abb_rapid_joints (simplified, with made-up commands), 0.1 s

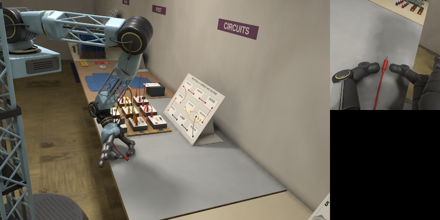R joints 62 84 20 129 40 -92 84, 295 -412 11, -9 -82 -57, -99 0 15, 22, tips 0 -25 157, 30 125 156, 0 21 160, -30 120 161. Torso joints 707. Base. Camera -431 -1201 712, 72 58 -39, 65 -75 8
MoveAbsJ [62.3,84.2,19.6,128.6,40.4,-92.3,84.3], v10, fine, tool0;
g_MoveTo 22.4;
Set_thumb [0.0,-24.8,157.1];
Set_index [30.3,124.9,156.5];
Set_middle [0.0,20.9,159.8];
Set_ring [-30.3,119.9,161.2];
Set_torso [707.1];
Set_base [0.0,0.0,0.0];

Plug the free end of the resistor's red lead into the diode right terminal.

MoveAbsJ [62.0,84.6,19.3,128.1,40.7,-92.0,83.8], v40, fine, tool0;
g_MoveTo 22.0;
Set_thumb [0.0,-23.4,158.0];
Set_index [30.3,124.5,157.0];
Set_middle [0.0,21.5,160.1];
Set_ring [-30.3,123.2,157.9];
